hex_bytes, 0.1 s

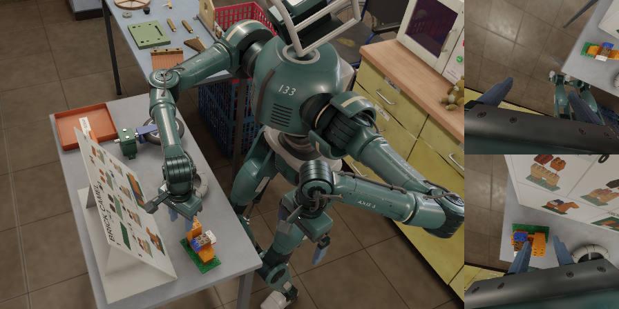R -86 991 715, 1 100 1, -80 0 60, 43. L 196 851 573, 0 100 0, -58 0 82, 110. Base. Camera 1129, 4 71 70, 100 -5 0

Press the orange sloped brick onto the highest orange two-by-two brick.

7688F77EA7F982A6F09BD800800800800800800000800800800
